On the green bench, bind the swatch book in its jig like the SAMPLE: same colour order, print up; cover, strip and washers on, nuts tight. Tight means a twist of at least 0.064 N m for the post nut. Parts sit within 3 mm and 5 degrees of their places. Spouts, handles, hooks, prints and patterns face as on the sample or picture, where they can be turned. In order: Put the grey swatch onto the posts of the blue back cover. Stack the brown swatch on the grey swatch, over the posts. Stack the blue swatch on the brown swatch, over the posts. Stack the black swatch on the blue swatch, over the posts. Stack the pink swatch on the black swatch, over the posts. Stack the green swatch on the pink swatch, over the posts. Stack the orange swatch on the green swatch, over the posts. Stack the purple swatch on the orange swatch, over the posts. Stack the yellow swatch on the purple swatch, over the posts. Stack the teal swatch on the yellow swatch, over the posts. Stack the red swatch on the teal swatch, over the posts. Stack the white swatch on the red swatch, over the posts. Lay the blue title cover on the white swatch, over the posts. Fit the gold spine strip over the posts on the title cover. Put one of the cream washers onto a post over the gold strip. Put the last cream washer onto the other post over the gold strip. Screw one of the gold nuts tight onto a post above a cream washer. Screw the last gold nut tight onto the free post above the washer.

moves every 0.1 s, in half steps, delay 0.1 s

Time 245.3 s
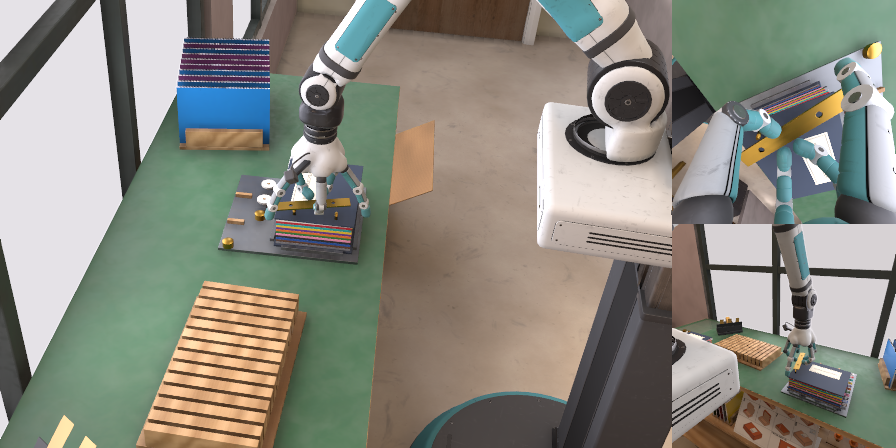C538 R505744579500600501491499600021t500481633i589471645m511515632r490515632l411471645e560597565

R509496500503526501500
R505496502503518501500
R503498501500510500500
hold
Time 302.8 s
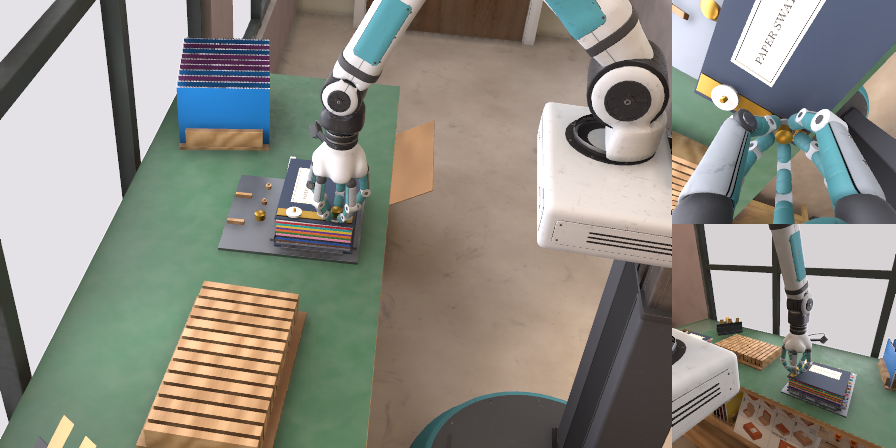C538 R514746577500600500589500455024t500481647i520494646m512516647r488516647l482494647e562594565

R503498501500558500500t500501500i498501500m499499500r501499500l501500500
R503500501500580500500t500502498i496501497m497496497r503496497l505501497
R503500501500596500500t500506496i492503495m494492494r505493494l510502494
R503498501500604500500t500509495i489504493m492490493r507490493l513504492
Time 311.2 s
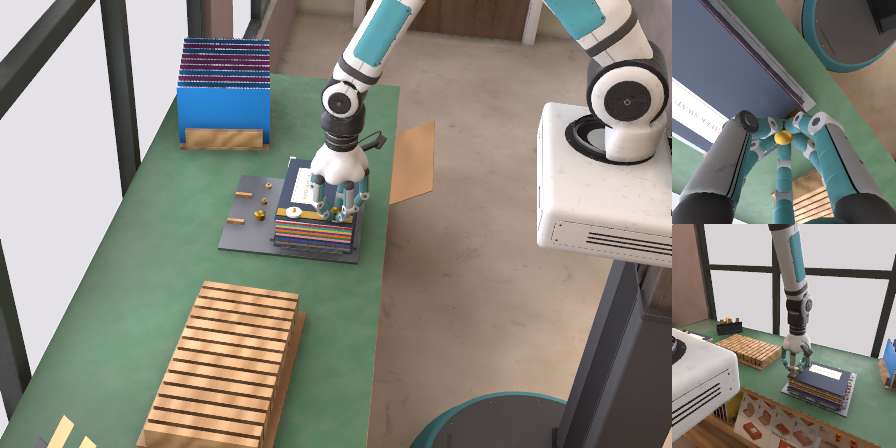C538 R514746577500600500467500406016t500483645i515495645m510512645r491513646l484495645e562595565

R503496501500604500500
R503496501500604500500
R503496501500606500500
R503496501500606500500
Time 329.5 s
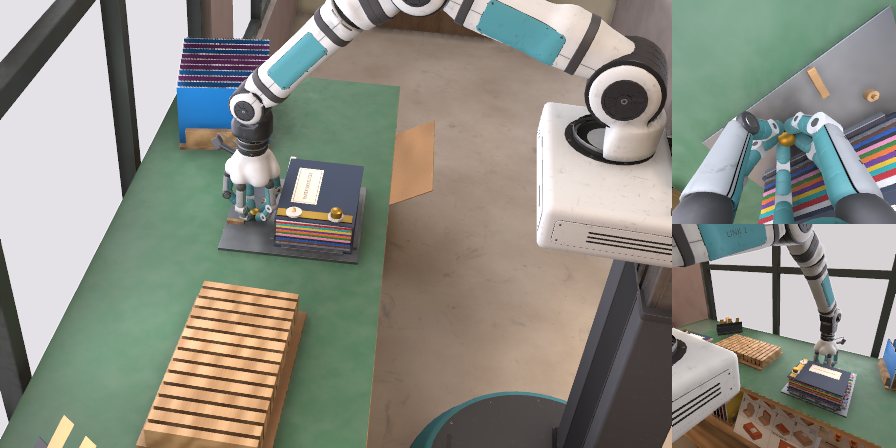C538 R473765598500600500600500491019t500487643i514494645m512516645r488515644l488494645e542630576

R502494499t500503498l511506493
R502490499
R501482502m492490494
R501476502
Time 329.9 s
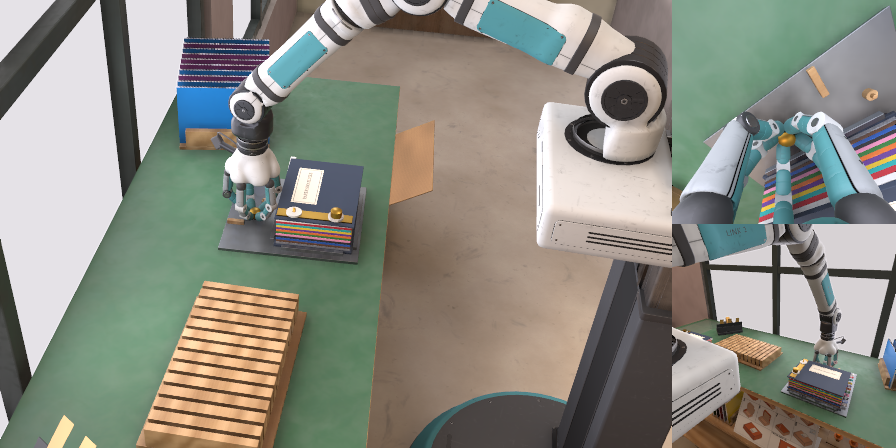C538 R473764598500600500600500491019t500487643i514494644m512516645r488515644l488495645e542630576

R500468500498488501500
R499464498498472501500i490505494
R501458497500456500500
R503452497500440500500
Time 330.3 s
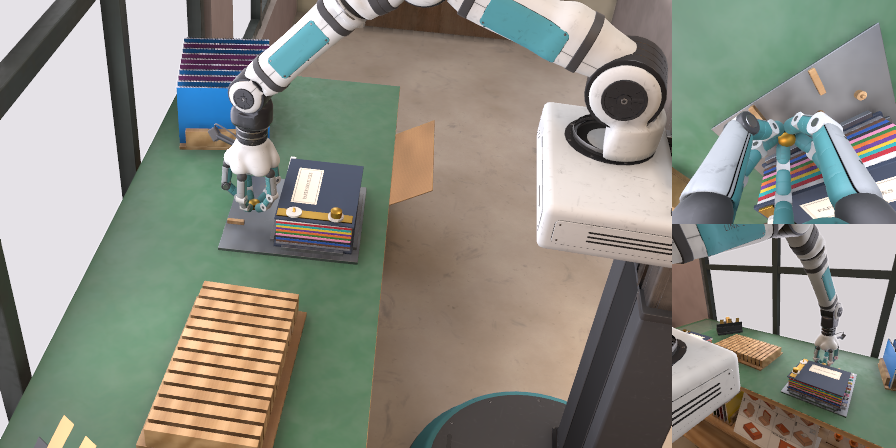C538 R473758598500600499600500501019t500487643i514494644m512516645r488515644l488494645e544625575

R506450493500426500500
R511454491500416500500l511507493
R515460489500410500500
R517466488500408500500r508492495
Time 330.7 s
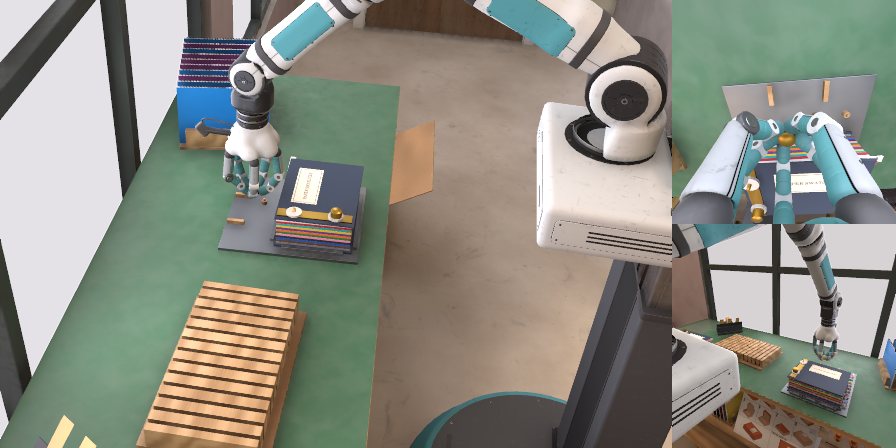C538 R474748596500600500586500552019t500487643i514494644m512516645r488515644l488495645e547618574

R518472486499408498500
R518476486499408498500
R520478487498408501500t500502499
R522482486498408501500m491490493
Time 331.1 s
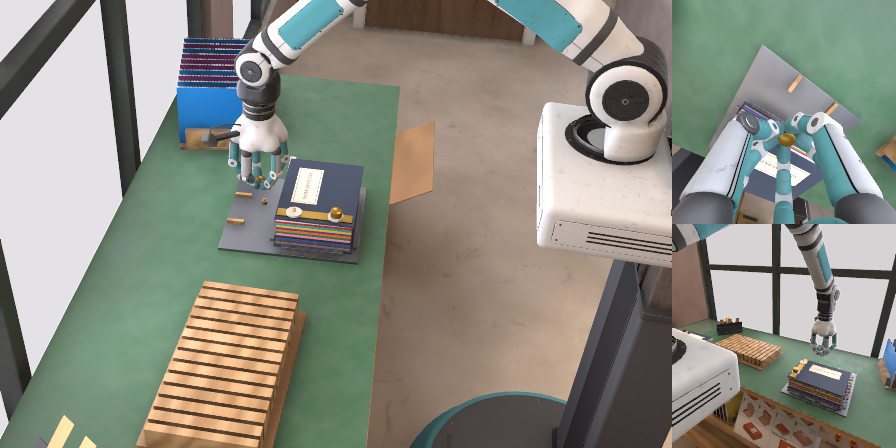C538 R477742593501600500533500594019t500487643i514494644m513516645r488515645l488495645e550612572

R522484486500406500500
R520486485500406500500
R521490484500408500500
R522492486499408498500
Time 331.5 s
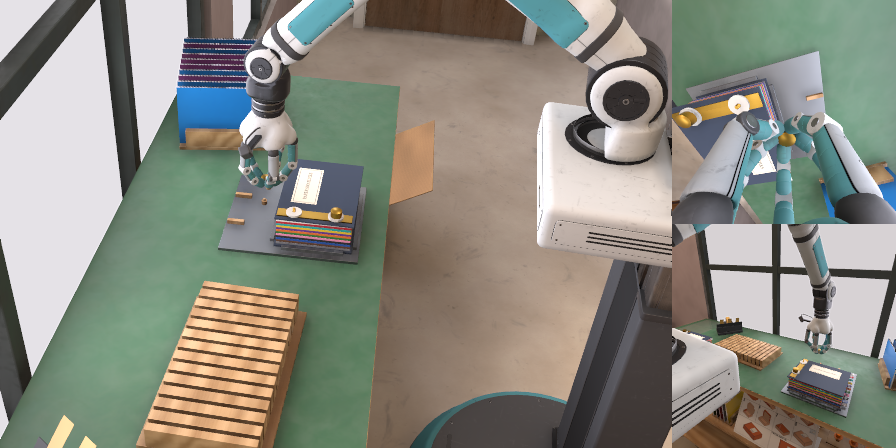C538 R481739590500600500464500593019t500487643i514494644m512516645r488515645l488495645e553606570

R522492486499408498500
R522492486500408500500
R522494486498408501500i490506494
R522496486498408501500m491491493
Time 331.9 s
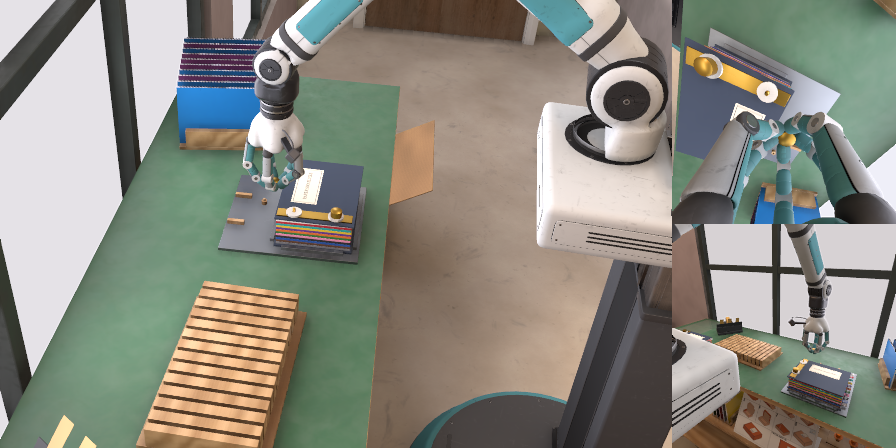C538 R486738586501600501413500549019t500487643i514494644m512516645r488515645l488495645e555603568

R522498486500408500500
R522500486500406500500r507491494
R520500487500406500500
R521500488500408500500l511507492
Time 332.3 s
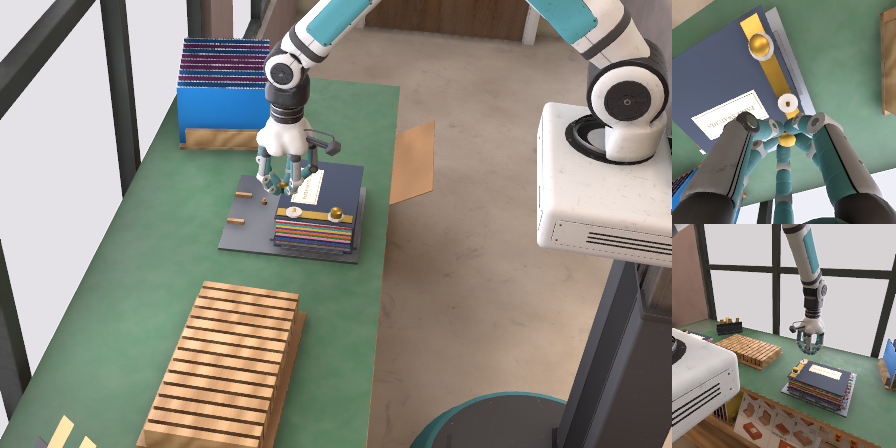C538 R490738583500600500402500481019t500487643i514495644m512516645r488515645l488495645e557600566

R517500490500414500500r508492494
R516502491500420500500
R512502493500432500500
R507502497500446500500
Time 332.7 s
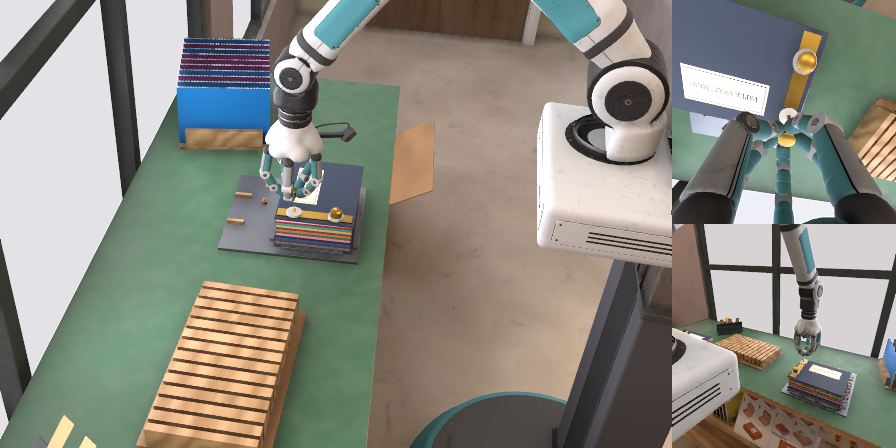C538 R494738580500600501434500425019t500487643i514495644m512516645r488515644l488495645e559598565

R504500500500462500500
R504500500500476500500
R503498501500488500500m492490494
hold
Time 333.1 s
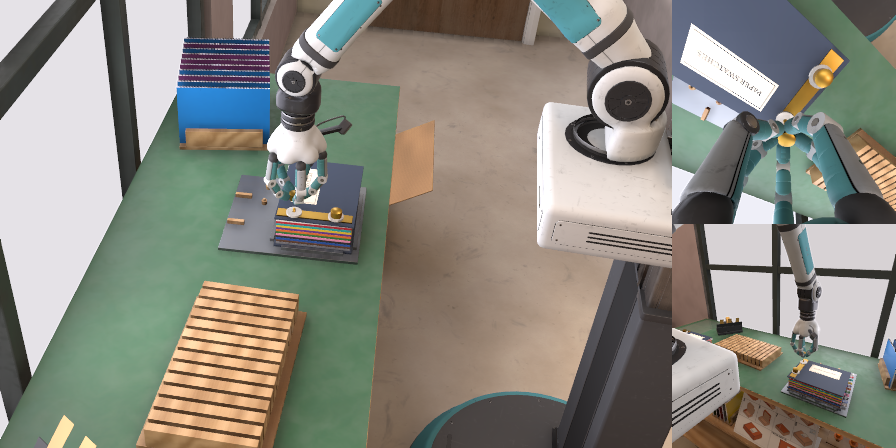C538 R494739580500600501460501408019t500487643i514495644m512516645r488515644l488495645e559598565

hold
R501508502501500502500m492490493r508492494l511507493
R501518502504500505500
R503522501
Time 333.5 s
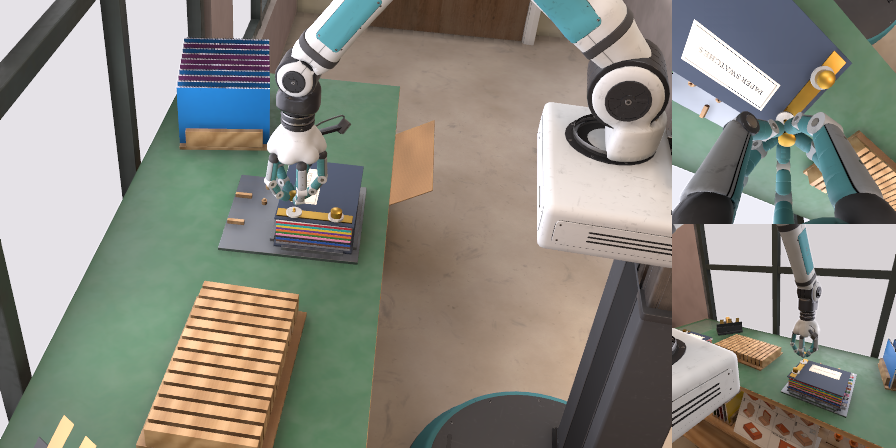C538 R494739580499600501462501408019t500487643i514495644m512516645r488515644l488495645e558598565

R503520501
R503514501
R501508502
R503504501
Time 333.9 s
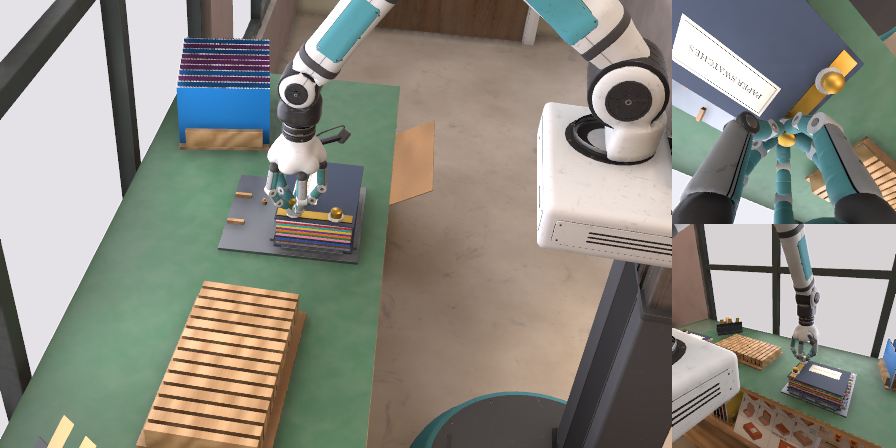C538 R494744580498600503461502408019t500487643i514495644m512516645r488515644l488495645e556601565

R503504501
R503504501
R503506501
hold
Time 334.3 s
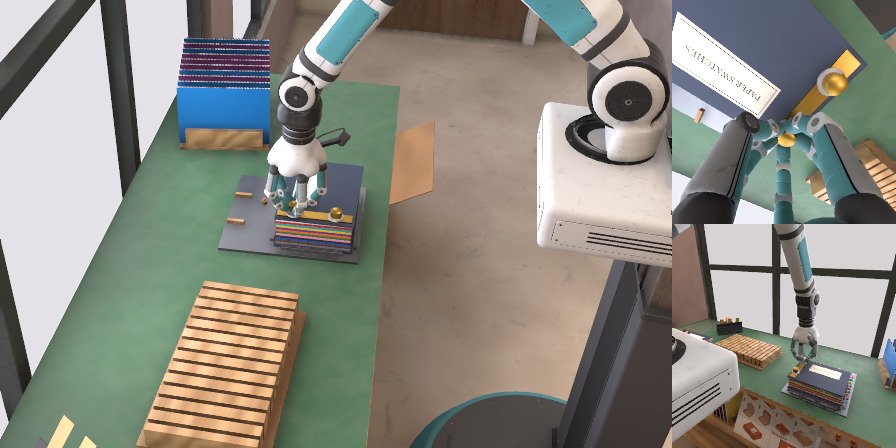C538 R494745580498600503461502408018t500487643i514495644m512516645r488515644l488495645e556601565

hold
R503500501502530499500
R503500501502562499500t500501500m492491494r508493495l510507494
R504500500500584500500
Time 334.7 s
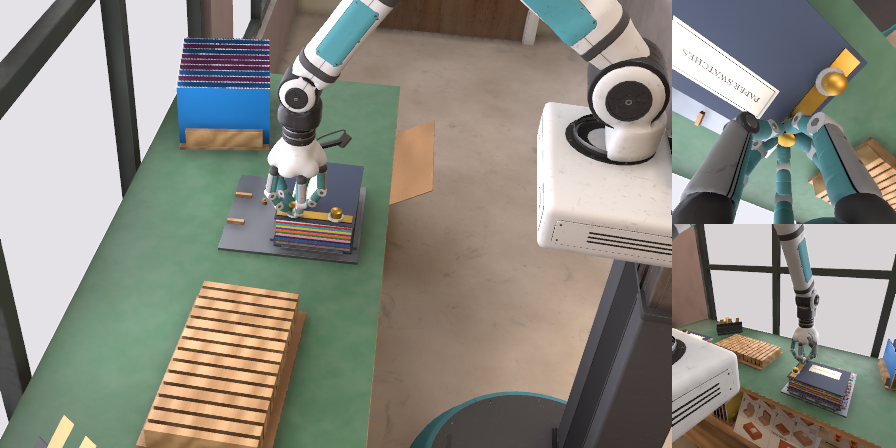C538 R494746580499600503454502411018t500487643i514495644m512516645r489515644l488495645e555602565

R504500500500596500500r507493495
R504500498500602500500i491506494m492492494
R504500498500606500500l509506494
R504500498500608500500
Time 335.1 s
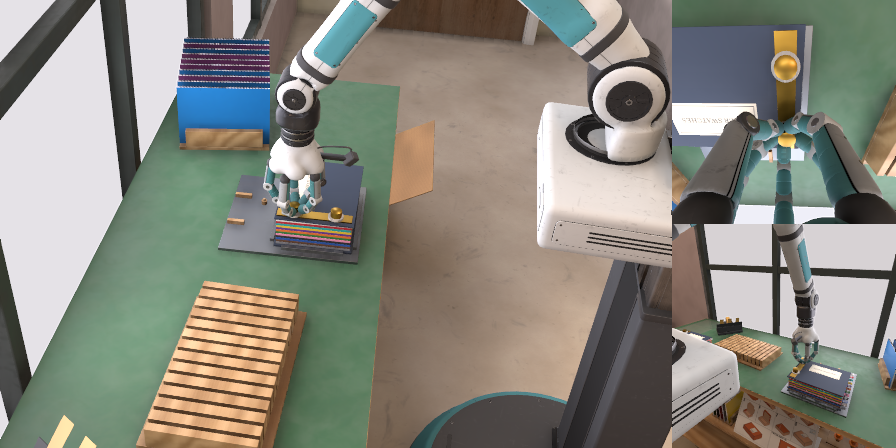C538 R495746580501600503408503460019t500487644i514494644m513515645r489515644l488495645e555602565

R504500498501608502500
R501500497501608502500
R501500497500610500500
R501500497500610500500
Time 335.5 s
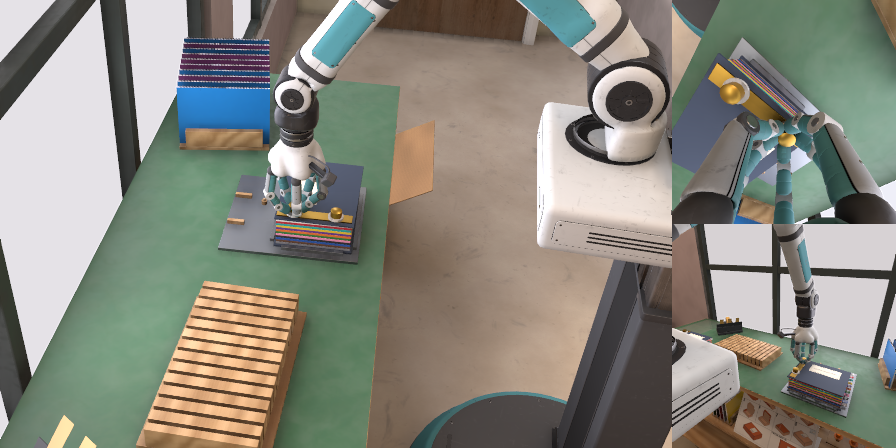C538 R495746579503600502408502538019t500487644i514494644m512515645r489515644l488495645e555603565

R500500500500612500500r506492495
R500500500500612500500t501501499
R500500500500612500500t501501499
R500500500500612500500t501501499
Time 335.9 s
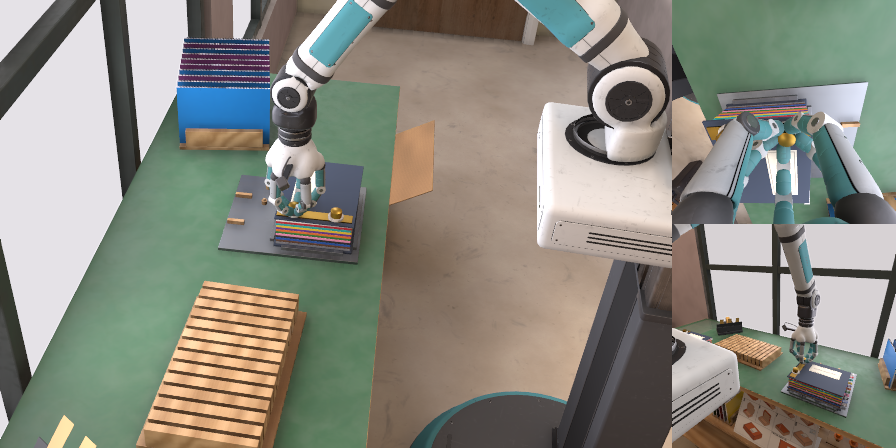C538 R495746578504600499467502594019t500487644i514494644m512515645r488515644l488495645e554603565

R500500500500610500500t501501499m492493495
R501500502501608502500t501501499
R501500502501608502500r507493495
R501500502500606500500t501501500
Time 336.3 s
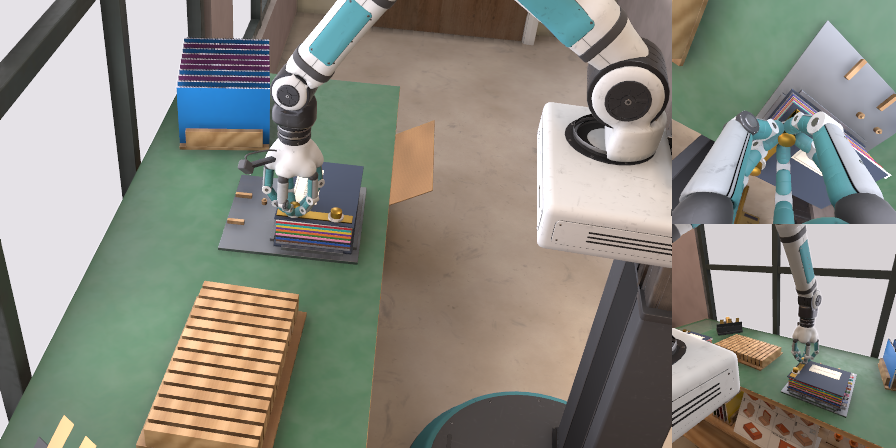C538 R494746578501600497547502588019t500486643i514494644m512516645r488515644l488495645e554603566

R500500504500606500500t501501500m492492495l509506494
R502500504500600500500
R502500504500586500500t501502499i492506495
R501500502500562500500t501502499
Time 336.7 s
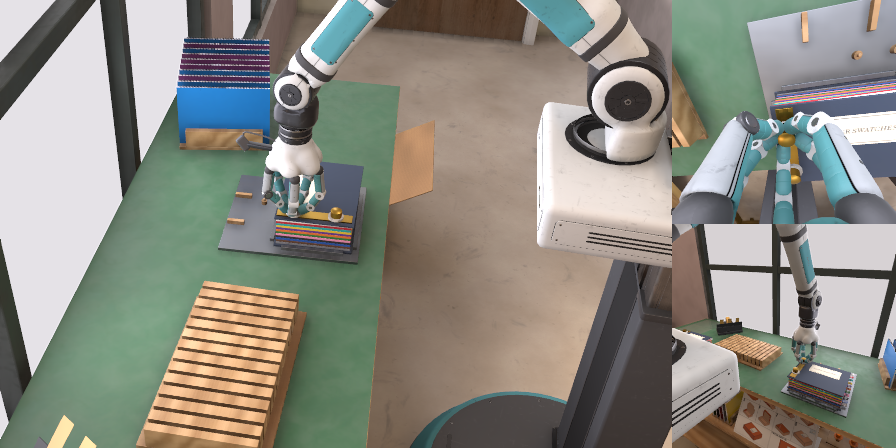C538 R493746579499600497596502529019t500486644i514494644m512516645r488515644l488495645e555603566

R503500501500530500500t501502499
hold
hold
Rt501501499i493505496m493494496r505494496l508505495
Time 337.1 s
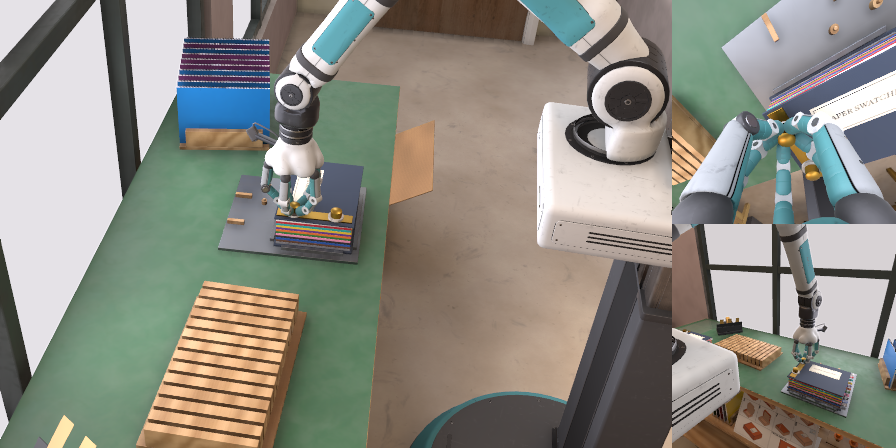C538 R493746579498600497600502501019t500487644i514494644m512516645r488515644l488495645e555603566

Rt500501500i497502499m497498499r502498499l503502499
Rt500499500i501500500m501500500r500501500l499500500
hold
Rt500499500m500501500r500501500
Rt500499500i501500500m500501500r499501500l499500500
Rt500497500i502500500m501503500r498502500l497499500
Ri502500500
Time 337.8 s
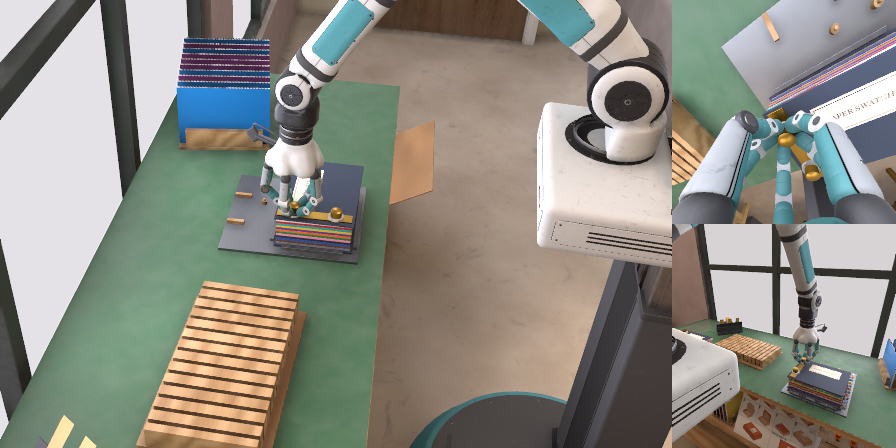C538 R493746579498600497600502502022t500485644i516494645m514517645r488516645l487494646e555603566

Ri502500500r500501500
Rm500499500r501499500
Rt500497501i502500500m500499500r501499500l497500500
R503496501t500496502i503499501m500500501r500500501l494499501
R505494502504498498500t500495502i503499502m499500501r499501502
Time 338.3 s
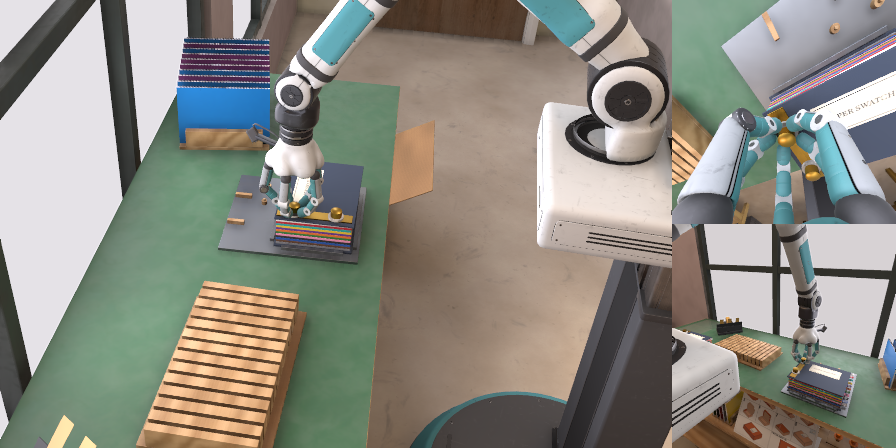C538 R493746579498600497600502502026t500482644i518493645m514518645r487517645l484493645e555603566

R508494503504472498500i503499502m500501501r499502502
R505496502504442498500l498500500
R503498503502418499500t500498501
R503498501500402500500i501500500l499500500
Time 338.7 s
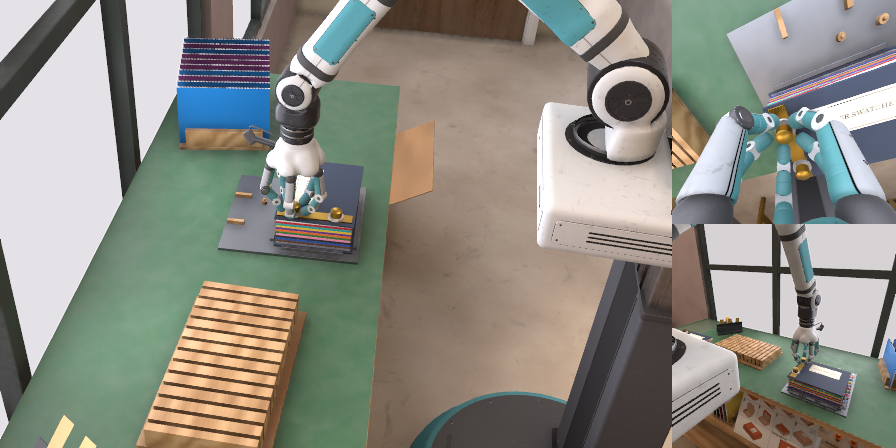C538 R494746579500600500597500523031t500477646i522492647m514519646r486519647l478492646e555602566

R503498501500396500500
R503498501500394500500
R503498501498394501500
R503498501498396501500
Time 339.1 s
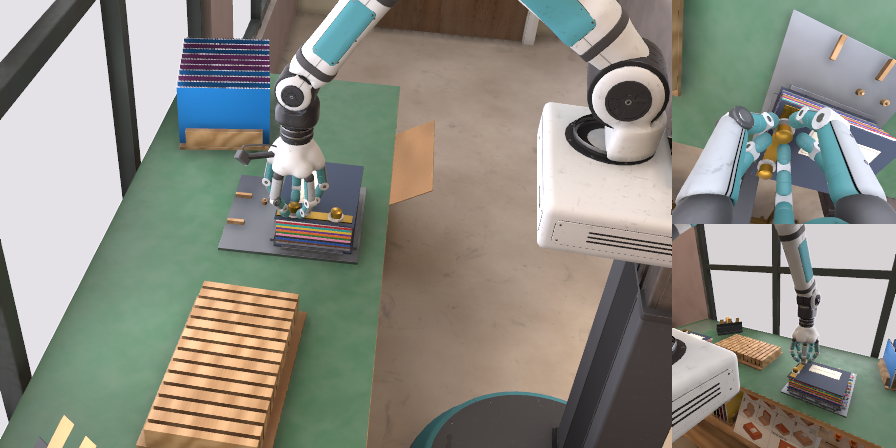C538 R494746579500600500554500584032t500476647i522492647m514519646r486519647l478492646e555602565

R503498501500396500500
R503498501500396500500
R501498502500394500500
R501498502500394500500
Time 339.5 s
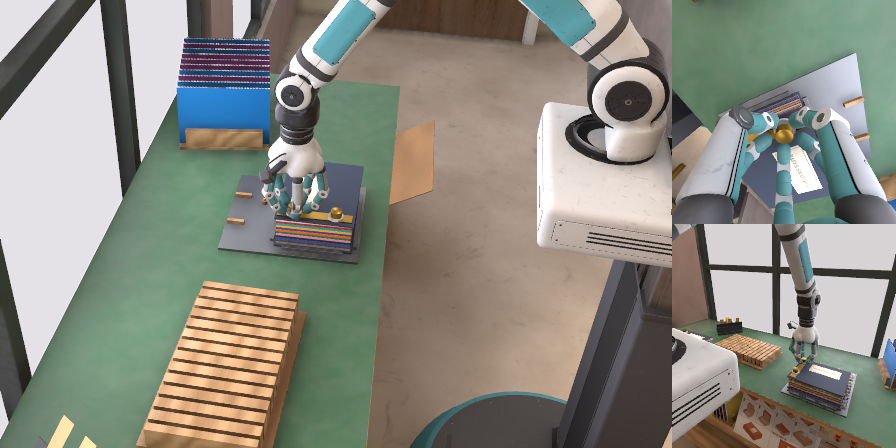C538 R494745579500600500479500598032t500476647i522492647m514519646r486519647l478492646e555602565

R502498499500396500500
R502498499500396500500
R503498501500394500500
R503498501498394501500
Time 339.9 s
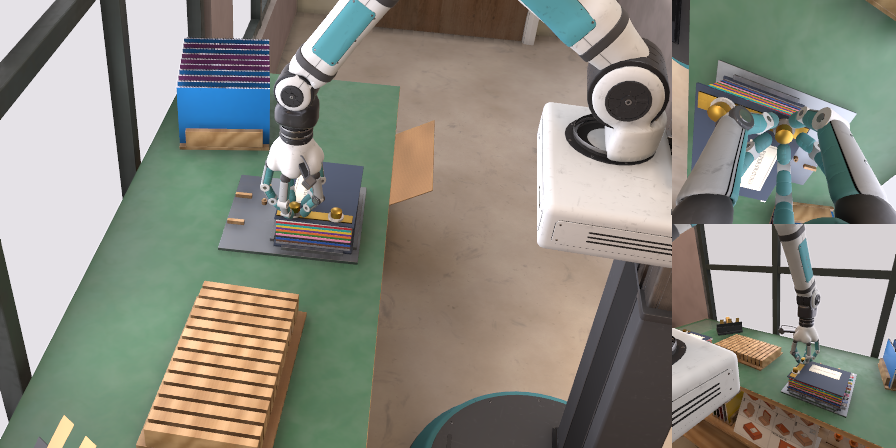C538 R494745579500600500416500554032t500476647i522492647m514519646r486519647l478492646e555602565

R503498501498396501500
R503498501500396500500
R503498501500396500500
R501500502500394500500
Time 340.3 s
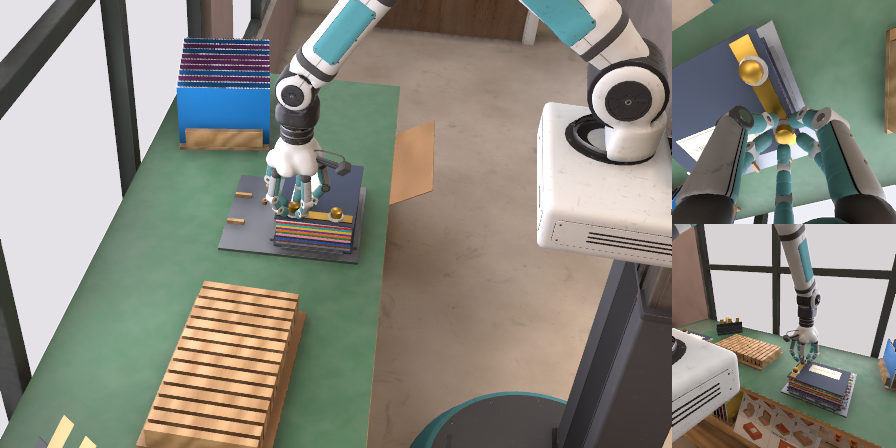C538 R494745579500600500402500478032t500476647i522492647m514519646r486519647l478492646e555602565

R501500502500394500500
R503498501500396500500
R503498501500396500500
R503498501500394500500
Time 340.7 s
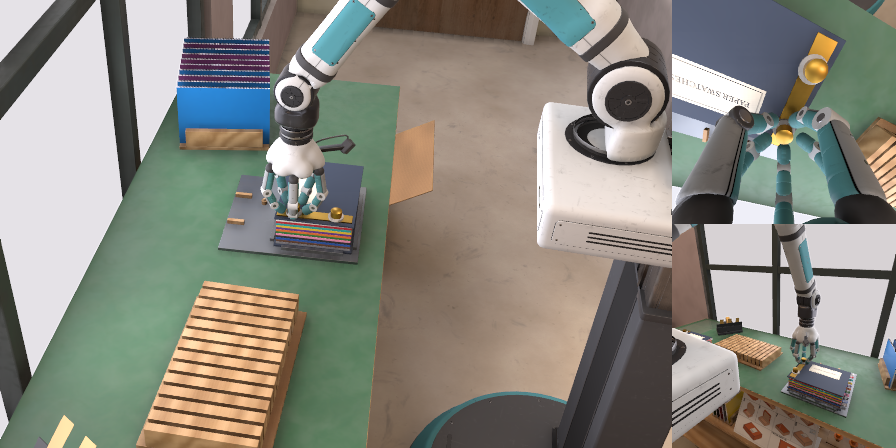C538 R494746579500600500447500415032t500476647i522492647m514519646r486519647l478492646e555602565

R503498501500394500500
R503498501500396500500
R502498499500396500500
R502498499498394501500
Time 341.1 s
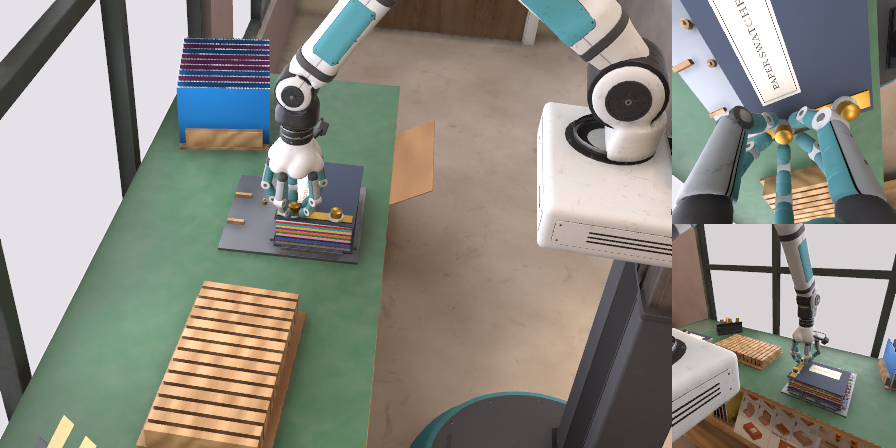C538 R494746579500600501523500403032t500476647i522492647m514519646r486519647l478492646e555602565

R503498501498402501500
R503498503500414500500
R501498502501438502500
hold
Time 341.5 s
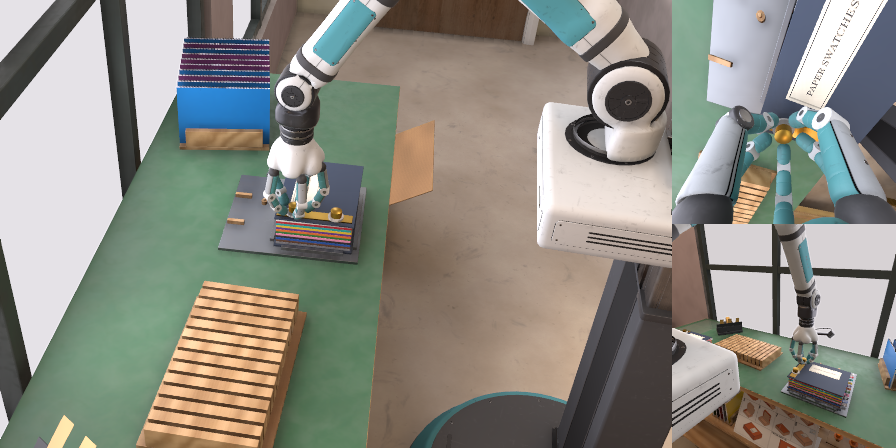C538 R494746579500600500582500443032t500476647i522492647m514519646r486519647l478492646e555602565

R503498501500494500500
hold
hold
R503498501500502500500t500504500i497501500m498498500r502497500l503501500
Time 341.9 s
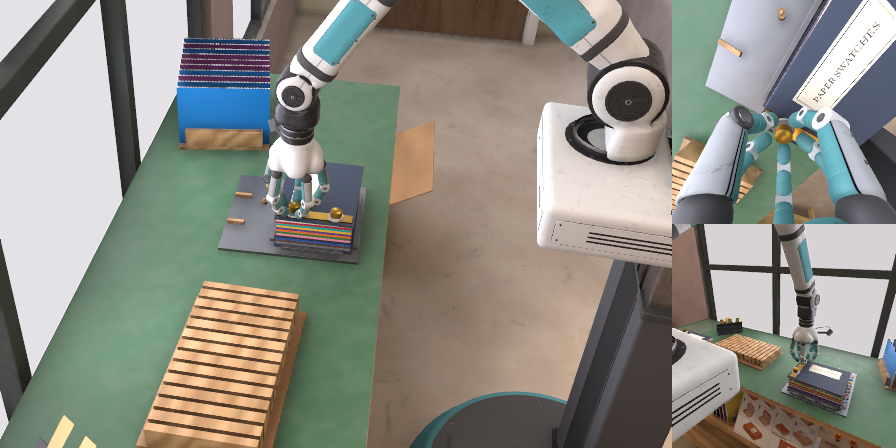C538 R494745579500600500589500454032t500476647i522492647m514519646r486519647l478492646e555602565

R503498501500504500500t500505500i495502500m497497500r503496500l504502500
R503498501498508501500t500505500m497496500r503496500l504502500
R501498502498516501500t500505500i495502500m497496500r503496500l504502500
R501498502500538500500t500504500i496502500m497496500r503497500l504501500
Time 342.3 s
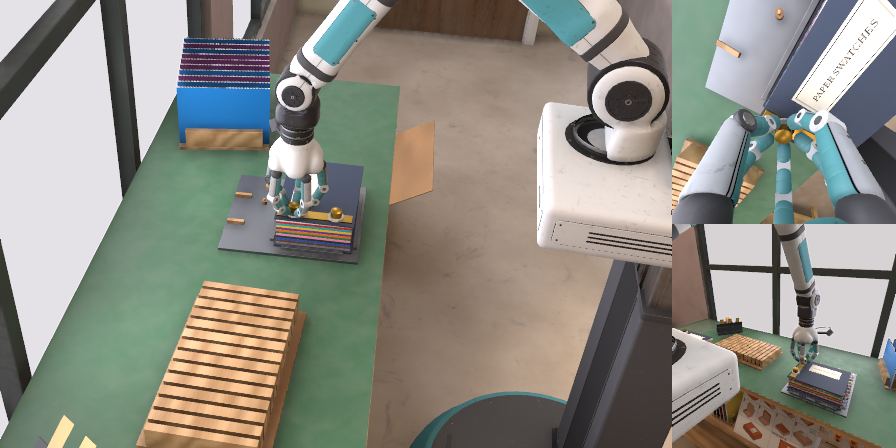C538 R494745579500600500587500451024t500480647i519494647m512517646r488516647l481494646e555602565

R503498501500564500500t500502499i497501499m498498499r502497499l503501499
R502498499500586500500t500505497i492503495m496494496r505493495l507502496
R503500501500598500500t500508495i488504492m493491493r507489492l511503493
R503498501500602500500l511503493
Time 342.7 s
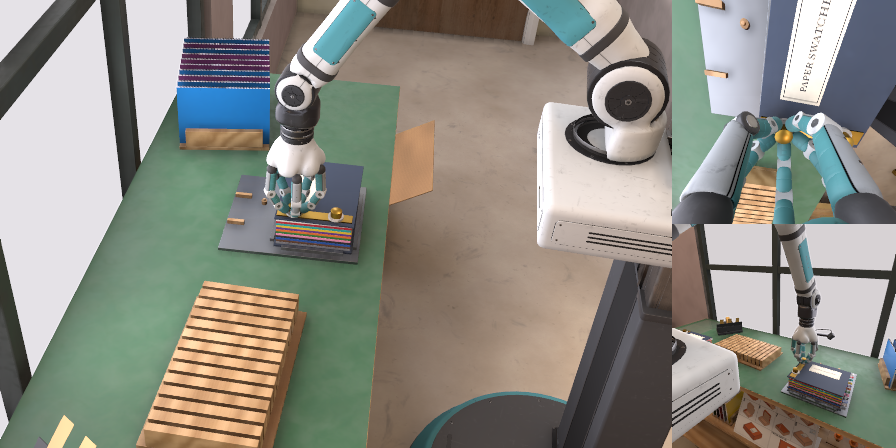C538 R494746579500600500558500418018t500483646i516495647m510514646r490514647l483495646e555602565

R503496501500604500500t500508495i489504493m493492494
R503496501500604500500t500508496l511503494
R503496501500604500500
R503496501500606500500r507490493
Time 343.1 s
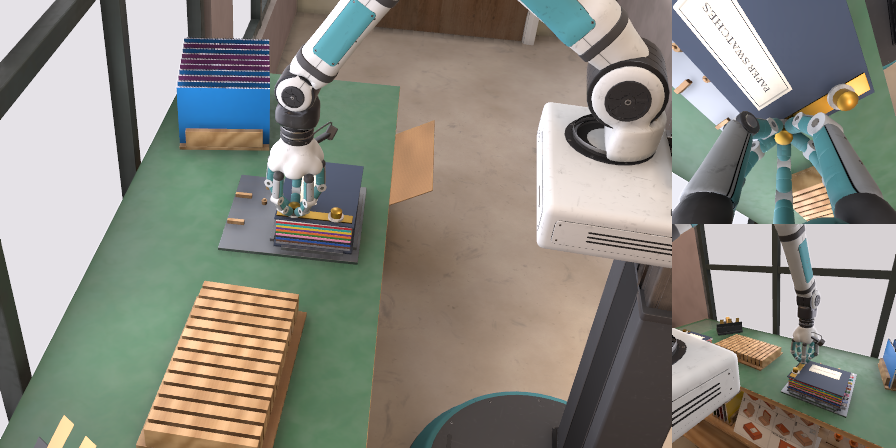C538 R494746579500600500484500401016t500484646i515495645m510513645r491513646l484495645e555602565

R503496501500606500500
R501496502500604500500
R501496502500604500500
R503496501500604500500
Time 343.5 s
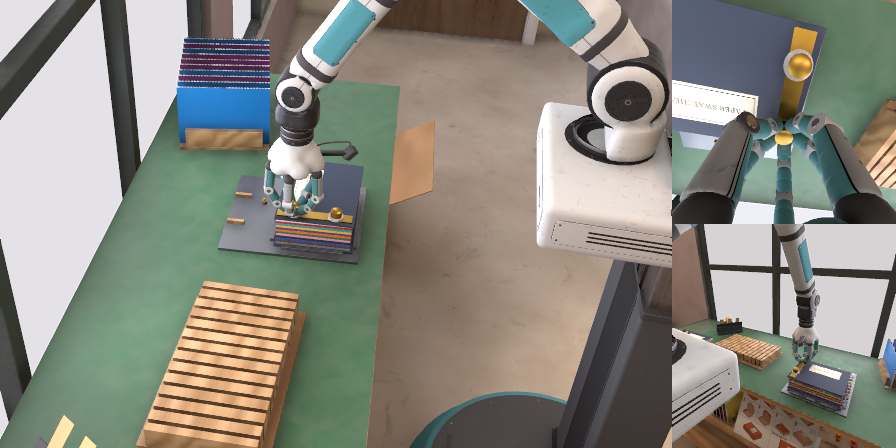C538 R494746579500600500419500442016t500484646i515495645m510513645r491513646l484495645e555602565

R503496501500604500500
R503496501500604500500
R503496501500606500500
R503496501500606500500
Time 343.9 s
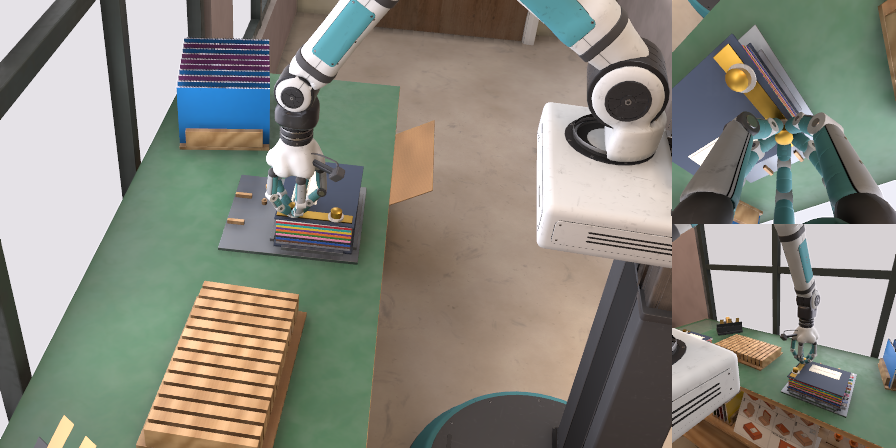C538 R494746579500600500401500516016t500484646i515495645m510513645r491513646l484495645e555602565

R503496501500604500500i488503494r506489494
R503496501500604500500
R503496501500604500500
R503496501500604500500
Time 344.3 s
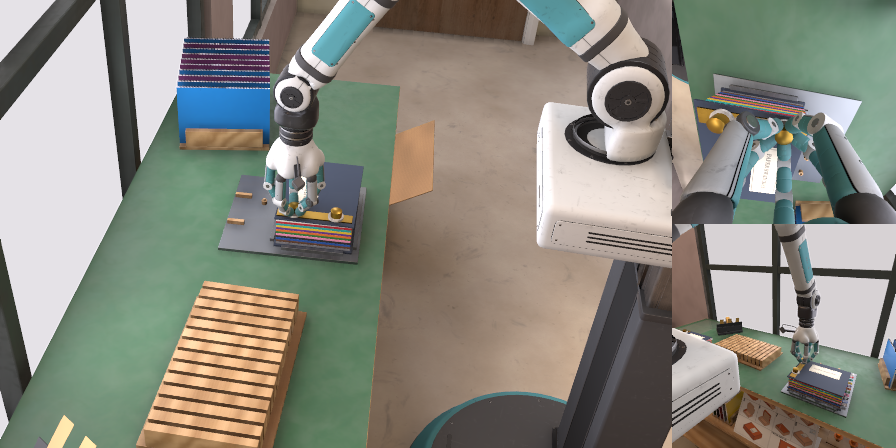C538 R494746579501600500442500582016t500484646i515495646m510513645r491513646l484495645e555603565

R503496501500604500500
R503496501501606502500
R503496501501606502500
R503496501500604500500
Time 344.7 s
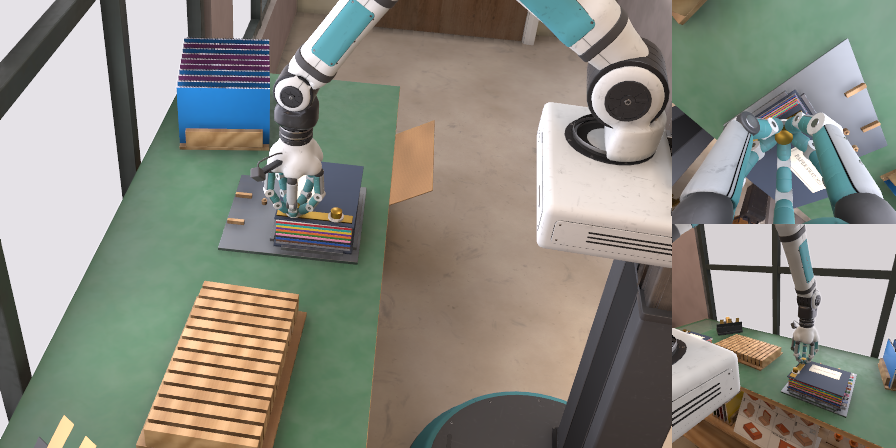C538 R494746579500600500517500599016t500484646i515495646m510513645r491513646l484495645e555602566

R503496501500604500500
R503496501500604500500
R503496501500604500500
R503496501500596500500
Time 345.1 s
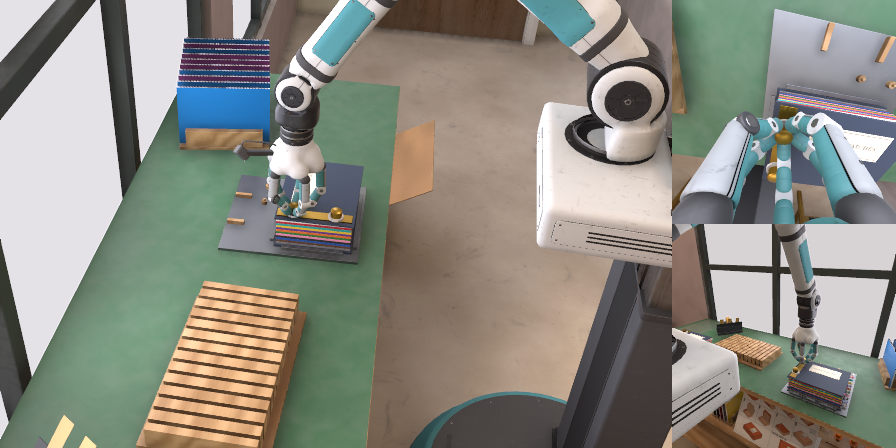C538 R494746579500600500582500558016t500484646i515495646m510513645r491513646l484495645e555602566

R503496501500584500500i488503493
R503496501500558500500m492493494
R503496501500526500500
Rt500507496i490502495m494495496r505491494l509502495
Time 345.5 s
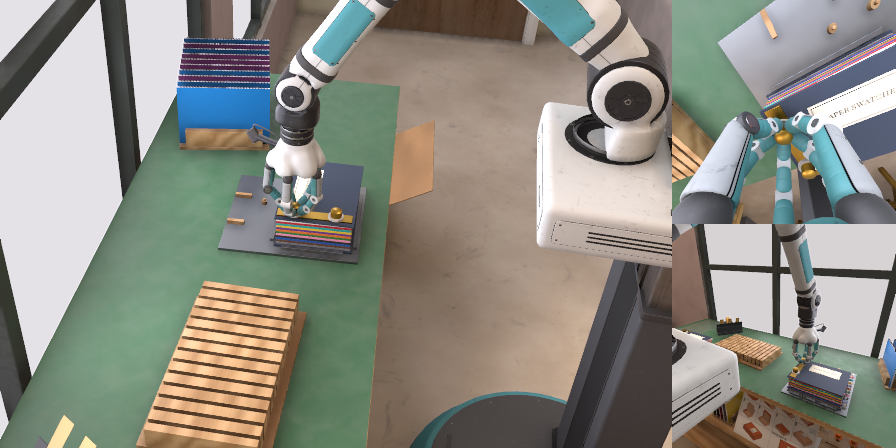C538 R494746579500600499600500501016t500484646i515495646m510513645r490513646l484495645e555602566

Rt500505497i493501497m496497498r504493496l508502497
hold
Rt500506497i492501496l508502496
Rm495496497
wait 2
R503496501501502502500t500504498i494501497m497497498r503495497l505502497
R503496501501498502500t500501499i498500499m499499499r501499499l502500499
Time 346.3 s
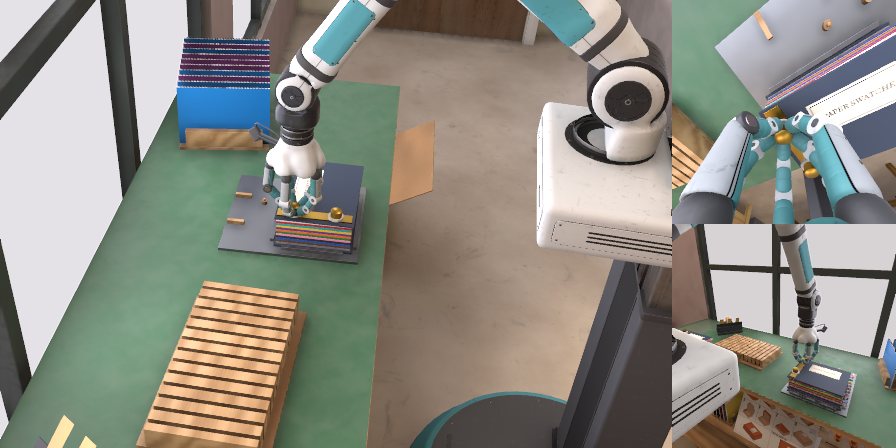C538 R494746579500600500600500498017t500484646i515495646m510513645r490513646l484494646e555602566

R502496499500468500500t500499500i501500500m500501500r500501500l499500500
R502496499500436500500m500501500
R503496501500412500500t500499500i501500500m501501500r500501500l499500500
R503496501500400500500i500499500r499501500
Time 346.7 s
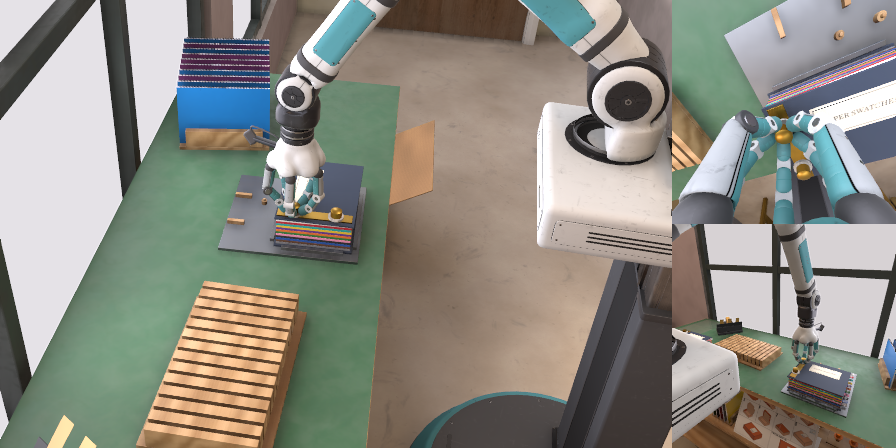C538 R494746579500600500598500522020t500482646i517495647m510515646r489514647l483494646e555602565

R501498502500396500500t500497500i502498500m502502500r498503500l497499500
R501498502500396500500t500495500i505498500m503504500r497504500l495499500
R503498501500398500500r497504500
R503498501498400501500m502503501
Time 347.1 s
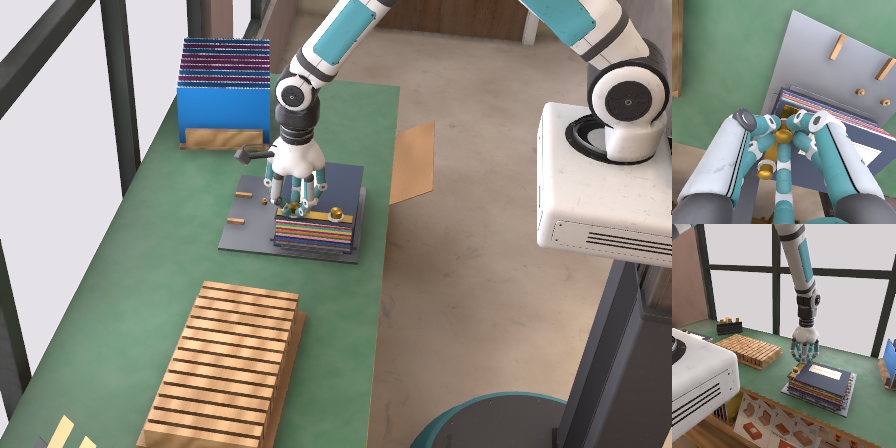C538 R494746579500600500555500583025t500479646i519493647m512516646r488516646l480493646e555602565

R503500501498398501500
R503500501500398500500
R503498501500398500500
R503498501500396500500
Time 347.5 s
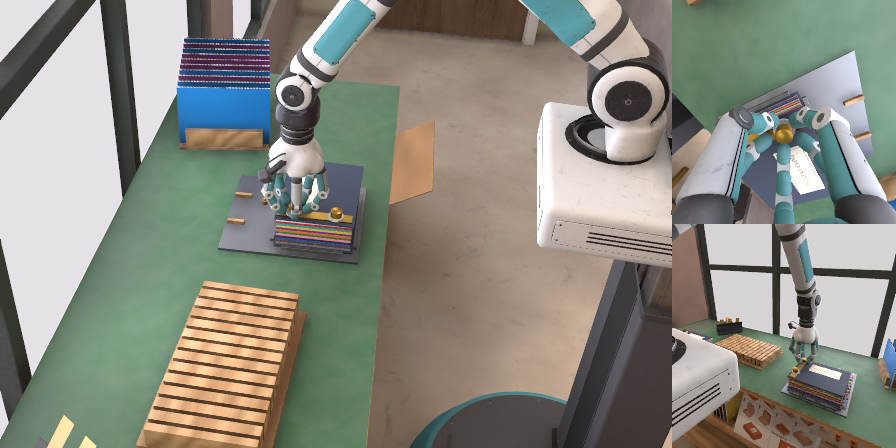C538 R494746579500600500482500598032t500476646i523492647m514519647r486519647l477493646e555602566

R501498502500394500500
R503498501500394500500
R503498501498394501500
R503498501498394501500
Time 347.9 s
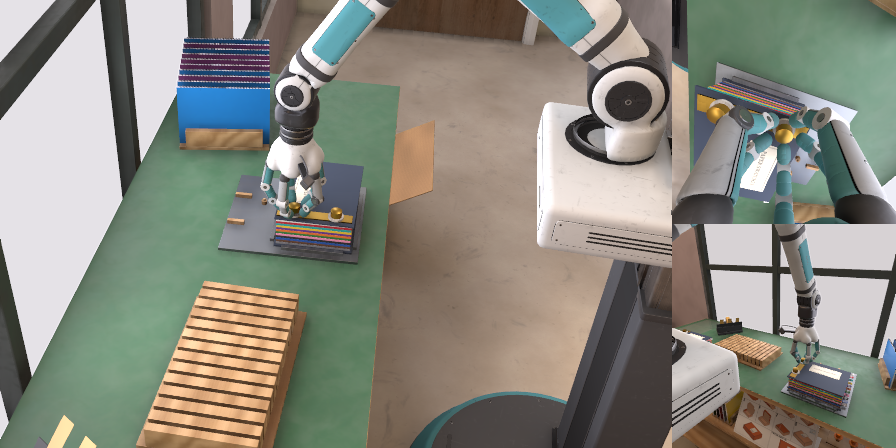C538 R494746579500600500418500557032t500476646i523492647m514519647r486519647l477493646e555602566

R501498502500394500500
R502498499500394500500
R502498499500394500500
R503498501500394500500
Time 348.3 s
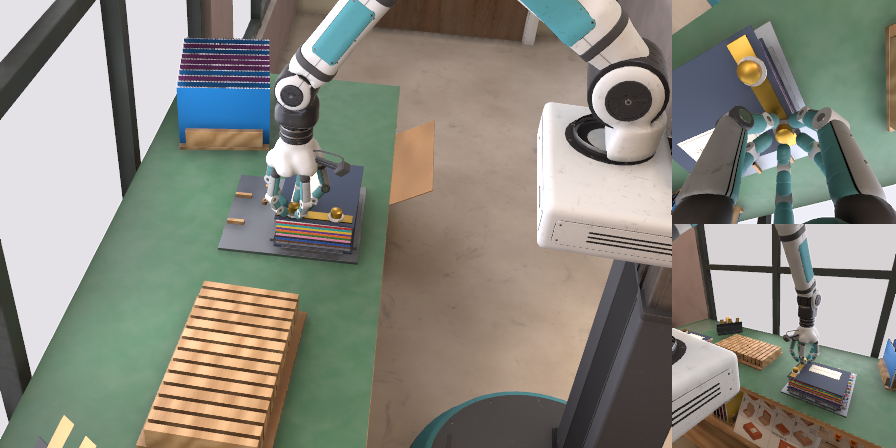C538 R494746579501600500402500481032t500476646i523492647m514519647r486519647l477493646e555602566

R501498502500394500500
R503498501500394500500
R503498501500394500500
R503498501500394500500
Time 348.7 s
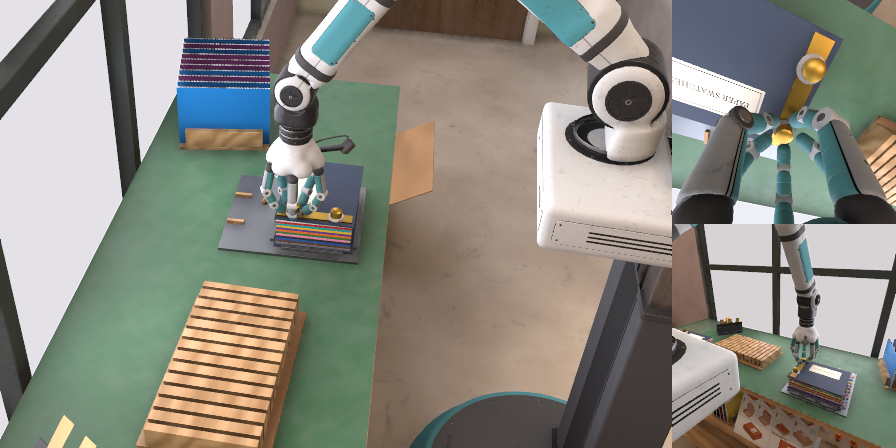C538 R494746579501600500446501416032t500476646i523492647m514519647r486519647l477493646e555602565

R503498501498392501500
R503498501498392501500
R501498502500394500500
R502498499500394500500
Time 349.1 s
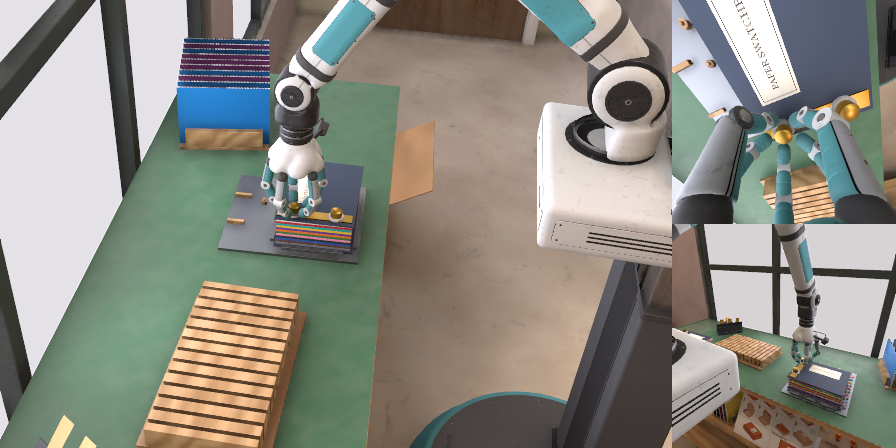C538 R494746579501600500523500403032t500476646i523492647m514519647r486519647l477493646e555602565

R502498499500398500500
R503498501501410502500
R503498501498432501500
R503498501498466501500
